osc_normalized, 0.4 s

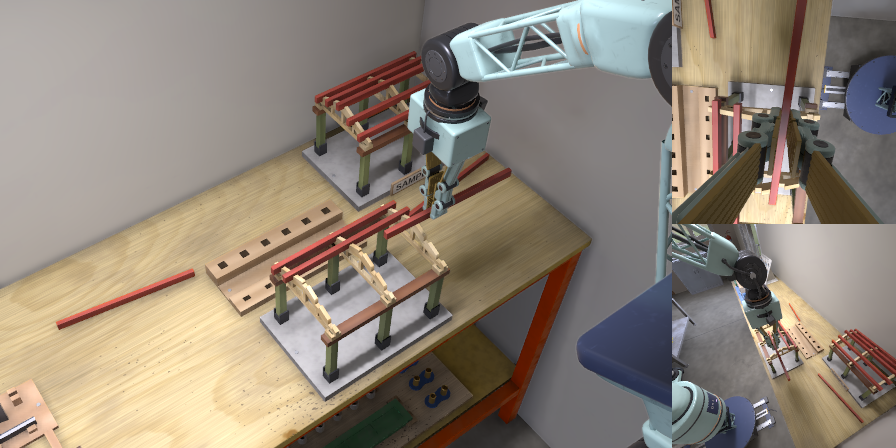R 633 -53 282, 0 -3 -100, -100 6 0, 8. Base. Camera -61 730 1379, 52 -41 -75, -60 -80 3

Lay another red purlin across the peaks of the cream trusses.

[0.106, 0.590, 0.098, 0.003, -0.001, 0.051, 1.00, 0.000, 0.000, 0.000]
